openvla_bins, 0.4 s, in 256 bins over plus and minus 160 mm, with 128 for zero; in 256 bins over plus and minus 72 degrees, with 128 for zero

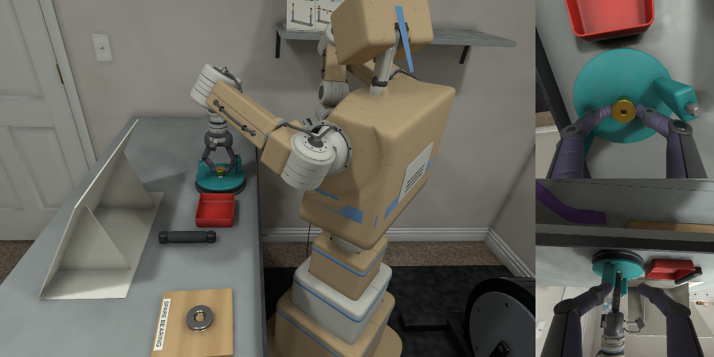R 2 -72 1093, -79 54 29, 6 54 -84, 35, tips 0 -26 146, 0 26 147. L -165 -33 1133, -4 84 54, -100 -6 3, 28, tips 0 21 145, 0 -23 146. Base. Camera 653, 4 -84 -54

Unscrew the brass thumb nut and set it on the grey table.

128 128 128 128 128 128 72 128 128 128 128 128 128 128 128 127 131 56 82 26 128 128 128 128 128 128 128 128 128
